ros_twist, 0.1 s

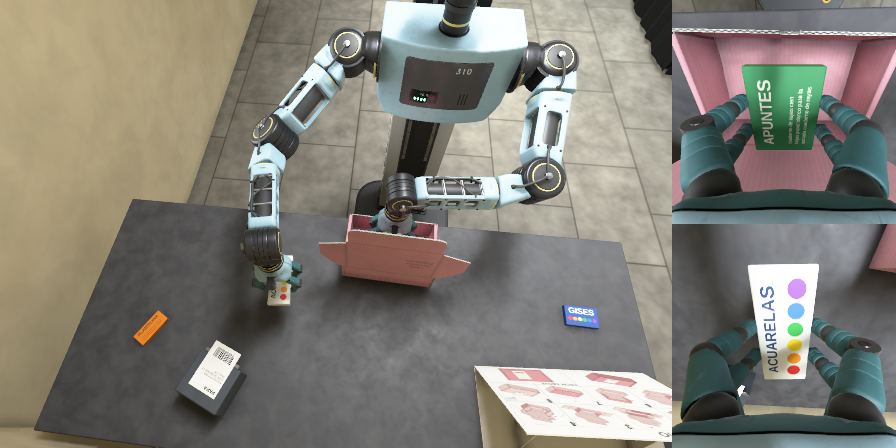R 577 -343 893, 0 0 -100, -13 99 0, 50, tips 18 -33 130, 19 33 131, -19 34 131, -19 -33 131. L 405 -76 872, 0 0 -100, 0 100 0, 70, tips 19 43 131, 19 -43 131, -19 -43 131, -19 44 131. Base. Camera 877 -133 1807, -46 -9 -88, -14 99 -3

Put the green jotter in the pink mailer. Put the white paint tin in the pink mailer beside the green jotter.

right_twist: {linear: {x: 0.000, y: 0.000, z: 0.000}, angular: {x: 0.00, y: 0.00, z: 0.00}}
right_gripper: {position: 0.035}
right_thumb: {thumb_x: 0.000, thumb_y: 0.000, thumb_z: 0.000}
right_index: {index_x: 0.000, index_y: 0.000, index_z: 0.000}
right_middle: {middle_x: 0.000, middle_y: 0.000, middle_z: 0.000}
right_ring: {ring_x: 0.000, ring_y: 0.000, ring_z: 0.000}
left_twist: {linear: {x: 0.000, y: 0.000, z: 0.000}, angular: {x: 0.00, y: 0.00, z: 0.00}}
left_gripper: {position: 0.056}
left_thumb: {thumb_x: 0.000, thumb_y: 0.000, thumb_z: 0.000}
left_index: {index_x: 0.000, index_y: 0.000, index_z: 0.000}
left_middle: {middle_x: 0.000, middle_y: 0.000, middle_z: 0.000}
left_ring: {ring_x: 0.000, ring_y: 0.000, ring_z: 0.000}
cmd_vel: {linear: {x: 0.006, y: 0.116}, angular: {z: 0.01}}
